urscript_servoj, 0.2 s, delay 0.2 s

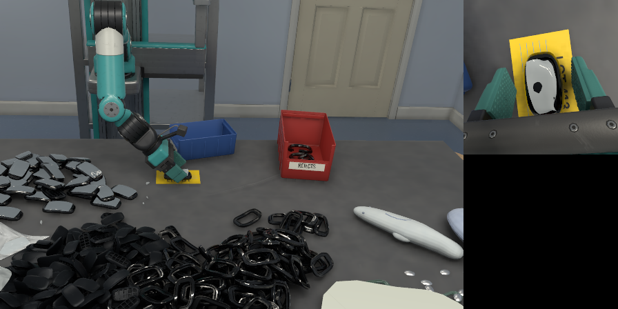R joints -4 56 108 -44 9 104, 649 113 27, -1 69 -72, 100 1 0, 66. Torso joints 617. Camera 1950 74 784, -87 13 -47, 11 99 6
servoj([-0.0707, 0.9834, 1.8833, -0.7721, 0.1555, 1.8080])
rq_move(76)
set_torso([0.617])

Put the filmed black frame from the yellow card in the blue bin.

servoj([-0.0720, 0.9882, 1.8821, -0.7710, 0.1515, 1.8066])
